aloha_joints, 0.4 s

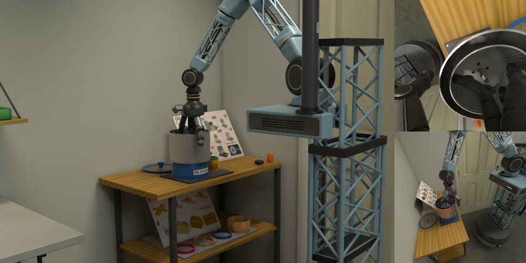R joints 19 40 23 115 -29 32 50, 651 0 188, 0 0 -100, 91 -42 0, 42, tips 0 -73 176, 30 108 170, 0 -8 165, -30 108 170. Torso joints 639. Camera -914 1640 569, 68 -72 -15, -73 -68 -2
[0.325, 0.691, 0.406, 2.000, -0.504, 0.554, 0.868, 0.28, 0.000, -0.073, 0.176, 0.030, 0.108, 0.170, 0.000, -0.008, 0.165, -0.030, 0.108, 0.170, 0.639]

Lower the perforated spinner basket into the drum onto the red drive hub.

[0.317, 0.698, 0.396, 2.001, -0.509, 0.541, 0.875, 0.18, 0.000, -0.073, 0.176, 0.030, 0.116, 0.164, 0.000, -0.019, 0.157, -0.030, 0.115, 0.165, 0.639]
